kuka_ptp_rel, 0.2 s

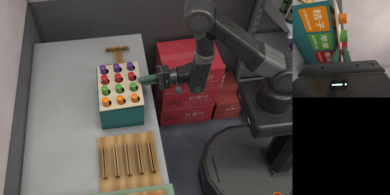R joints 15 63 114 -15 -83 -89, 603 -147 145, 100 1 -8, 8 1 100, 13. Torso joints 473. Base. Camera 699 770 1238, -8 -60 -79, -99 13 0

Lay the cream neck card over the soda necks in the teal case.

PTP_REL {A1 0.78, A2 0.10, A3 2.88, A4 -0.63, A5 -3.30, A6 -0.81}
GRIP(45.8)
